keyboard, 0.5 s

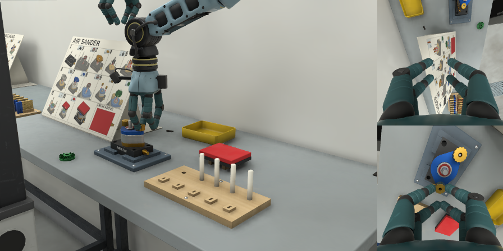R -103 284 939, 0 100 -2, 30 2 95, 14, tips 18 -15 130, 19 16 131, -19 6 127, -19 -6 128. L -194 45 1183, 0 100 0, -78 0 -63, 26, tips 19 21 131, 19 -21 131, -19 -21 131, -19 21 131. Base. Camera 1258, 0 29 96, 100 1 0

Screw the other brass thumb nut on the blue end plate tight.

R> a16 s8 e58 x14 thumb 1 -5 3 index 0 9 5 middle 0 9 5 ring 0 -9 5 L> x1
